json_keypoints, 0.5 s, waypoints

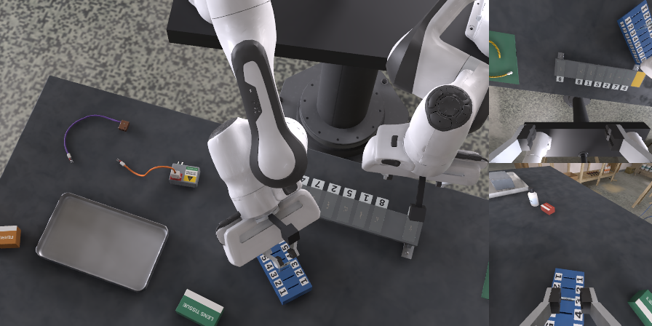R 783 -99 122, 64 53 -56, 68 -73 9, 22. L 641 115 267, 0 0 -100, 0 -100 0, 80. Camera 1197 -73 1573, -38 -9 -92, -16 99 -3
{"right": {"points": [705.2, -162.5, 189.0, 768.4, -84.2, 120.4, 796.6, -114.6, 124.3]}, "left": {"points": [640.8, 115.2, 387.4, 640.7, 65.2, 267.4, 640.8, 165.2, 267.4]}}

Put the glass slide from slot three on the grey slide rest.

{"right": {"points": [701.7, -161.3, 144.1, 765.8, -75.4, 81.9, 802.6, -124.9, 82.0]}, "left": {"points": [640.7, 115.1, 387.4, 640.7, 65.1, 267.4, 640.8, 165.1, 267.4]}}
